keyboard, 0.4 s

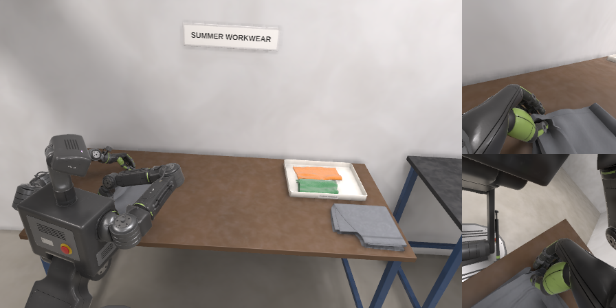R -562 1112 1175, 7 100 3, -93 7 -36, 11, tips 15 34 124, 21 60 125, 4 60 125, -12 61 122, -28 63 110. L -514 1099 1610, 67 73 -12, -28 10 -95, 12, tips 16 -33 124, 21 -60 125, 4 -60 125, -13 -60 122, -27 -62 109. Base. Camera 1154, 2 52 85, 100 -5 0

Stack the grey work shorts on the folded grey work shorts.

R> a1 z14 thumb 0 -6 0 index 0 6 0 middle 0 6 0 ring 0 6 0 little 0 5 0 L> a3 w1 z12 thumb -1 6 0 index 0 -6 0 middle 0 -5 0 ring 0 -6 0 little 0 -6 0
